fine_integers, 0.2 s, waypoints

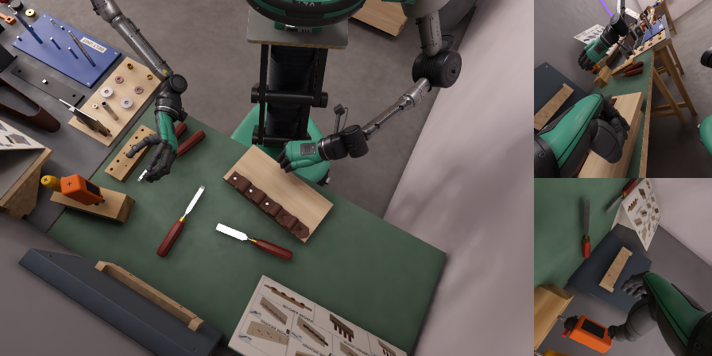R 447 -375 990, 73 -68 -9, 68 73 2, 70, tips 15 4 124, 21 89 126, 4 90 126, -12 90 121, -27 90 109. L 362 -5 882, 2 -26 -97, -6 96 -26, 0, tips 21 -44 81, 18 -48 124, 6 -44 74, -10 -40 66, -22 -39 60. Base. Camera 718 -75 1732, -33 2 -94, -6 100 4
44663,-37521,99047,6289,15678,-5510,7045,1451,393,12416,2056,8926,12562,411,8950,12553,-1240,9035,12120,-2732,9042,10878,36202,-547,88246,-945,31009,-4095,0,2110,-4397,8052,1760,-4756,12449,585,-4375,7423,-967,-4026,6605,-2232,-3879,5960,0,0,0

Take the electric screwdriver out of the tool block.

46073,-42804,99991,5576,15250,-5320,7037,1426,386,12413,2053,8911,12562,415,8990,12546,-1238,8976,12163,-2765,9115,10825,36204,-521,88244,-943,31016,-4098,0,2108,-4407,8058,1677,-4788,12427,584,-4379,7428,-948,-3999,6631,-2215,-3899,5998,7,-6,0
